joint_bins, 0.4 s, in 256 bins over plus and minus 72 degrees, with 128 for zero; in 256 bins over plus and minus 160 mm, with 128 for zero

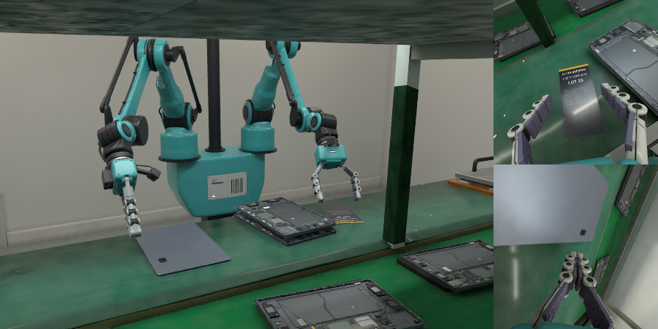R joints 32 50 129 28 53 49, 746 -507 58, 71 0 -71, 71 0 71, 0. L joints -5 40 141 13 49 -19, 728 71 45, 63 -22 -74, -34 -94 0, 95. Torso joints 24. Camera 1630 -668 403, -87 43 -22, 44 90 0

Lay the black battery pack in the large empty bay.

128 128 128 128 128 128 0 128 133 131 128 128 128 209 128
